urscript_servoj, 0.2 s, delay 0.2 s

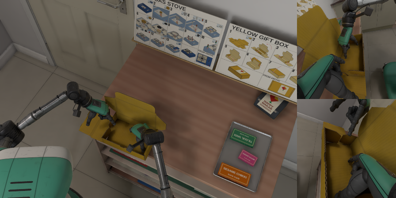R joints 38 33 -39 100 60 -70 -17, 488 -72 13, -8 4 -100, 54 84 -1, 69, tips 15 -9 123, 15 105 124, 6 44 75, -10 40 66, -22 39 60. L joints 45 35 -35 104 73 -85 -11, 460 90 96, -25 -5 -97, -51 86 9, 72, tips 15 12 123, 15 -105 124, 6 -44 75, -10 -40 66, -22 -39 59. Torso joints 242. Base. Camera -6 -404 1437, 44 23 -87, 45 -89 -2
servoj([0.6588, 0.5705, -0.6734, 1.7502, 1.0413, -1.2266, -0.2980]) # right
rq_move(72) # right
set_thumb([0.015, -0.009, 0.123]) # right
set_index([0.015, 0.105, 0.124]) # right
set_middle([0.006, 0.044, 0.075]) # right
set_ring([-0.010, 0.040, 0.066]) # right
set_little([-0.022, 0.039, 0.060]) # right
servoj([0.7848, 0.6194, -0.6054, 1.8149, 1.2762, -1.4905, -0.1879]) # left
rq_move(64) # left
set_thumb([0.015, 0.012, 0.123]) # left
set_index([0.015, -0.105, 0.124]) # left
set_middle([0.006, -0.044, 0.075]) # left
set_ring([-0.010, -0.040, 0.066]) # left
set_little([-0.022, -0.039, 0.059]) # left
set_torso([0.242])
set_base([0.000, 0.000, 0.0000])

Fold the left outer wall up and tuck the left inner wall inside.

servoj([0.6620, 0.5653, -0.6884, 1.7311, 1.0352, -1.2424, -0.2999]) # right
rq_move(111) # right
set_thumb([0.014, -0.008, 0.123]) # right
set_index([0.017, 0.091, 0.127]) # right
set_ring([-0.010, 0.040, 0.067]) # right
set_little([-0.021, 0.040, 0.060]) # right
servoj([0.5061, 0.7736, -0.3872, 1.9529, 1.3098, -1.2161, -0.1551]) # left
rq_move(65) # left
set_middle([0.006, -0.043, 0.074]) # left
set_ring([-0.010, -0.040, 0.065]) # left
set_little([-0.021, -0.038, 0.059]) # left
set_base([0.000, 0.000, 0.0004])
